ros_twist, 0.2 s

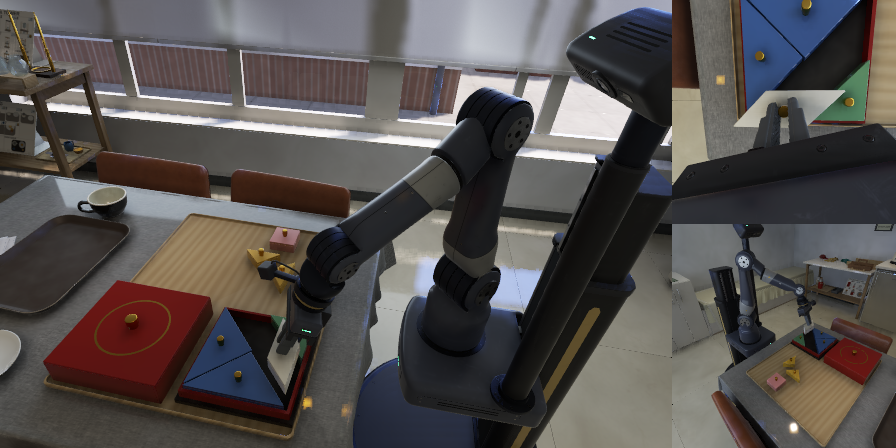R 402 249 873, 37 9 -93, 25 -97 0, 13. Base. Camera 246 721 1496, 12 -80 -58, -98 -18 4

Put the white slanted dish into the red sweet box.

twist: {linear: {x: 0.001, y: -0.006, z: 0.001}, angular: {x: 0.00, y: 0.00, z: 0.00}}
gripper: {position: 0.000}
cmd_vel: {linear: {x: 0.000, y: 0.000}, angular: {z: 0.00}}
